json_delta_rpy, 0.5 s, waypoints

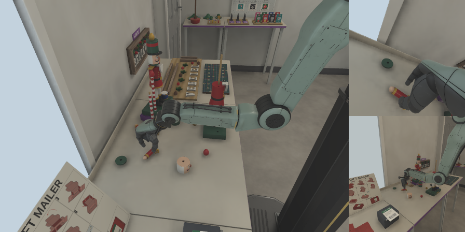R 635 10 49, 0 0 -100, 92 -39 0, 22, tips 19 27 148, 20 86 150, 8 52 89, -13 48 80. Base. Camera 359 652 739, 18 -77 -61, -98 -21 -3

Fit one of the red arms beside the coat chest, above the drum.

{"arm": {"position": {"x": -3.8, "y": 5.0, "z": -29.4}, "rotation": {"roll": 0.0, "pitch": 0.0, "yaw": 1.1}, "thumb": {"thumb_x": 0.1, "thumb_y": -0.2, "thumb_z": 0.0}, "index": {"index_x": 0.6, "index_y": -1.1, "index_z": -0.8}, "middle": {"middle_x": -0.1, "middle_y": 0.2, "middle_z": 0.3}, "ring": {"ring_x": 0.0, "ring_y": 0.0, "ring_z": 0.1}}, "base": {"forward": -0.1, "left": 0.0, "turn_left": 0.0}}
